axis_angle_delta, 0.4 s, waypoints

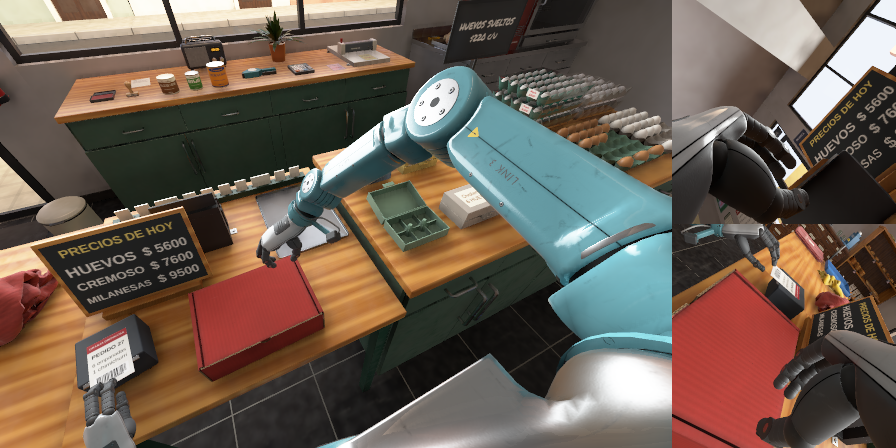R 520 -94 149, 9 -1 -100, 16 99 0, 34, tips 15 22 124, 21 71 125, 4 71 125. L 411 295 77, 92 17 -34, -34 -6 -94, 24, tips 15 -27 124, 21 -66 125, 4 -66 126. Base. Head -26 46. Camera 101 -35 688, 63 -30 -72, -43 -90 0

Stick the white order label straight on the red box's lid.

right position: 0.0 0.0 0.0; gripper: 3.4; thumb: 0.0 0.0 0.0; index: 0.0 0.0 0.0; middle: 0.0 0.0 0.0
left position: 2.6 0.5 -0.1; rotation: -0.46 0.88 0.13 0.1; gripper: 2.4; thumb: 0.0 0.0 0.0; index: 0.0 0.0 0.0; middle: 0.0 0.0 0.0
base: 0.0 0.0 0.0
